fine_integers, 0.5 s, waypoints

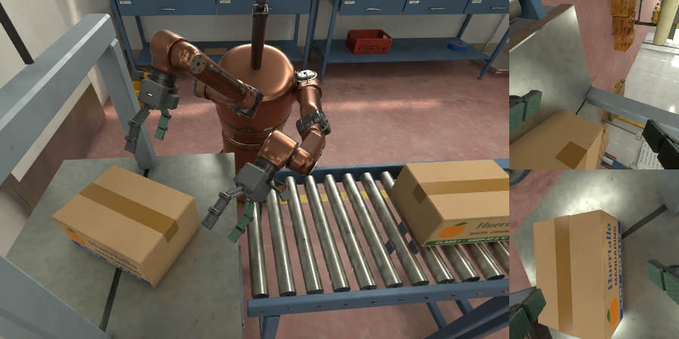R 766 -363 245, 31 -40 -86, -87 24 -43, 138. L 1024 -158 167, 67 -61 -43, 29 -33 90, 138. Camera 1382 -111 740, -71 7 -71, 8 100 1
76639,-36300,24544,-17340,24532,-8125,13751,102417,-15840,16690,19074,7880,5546,13800

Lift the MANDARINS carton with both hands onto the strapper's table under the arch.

done
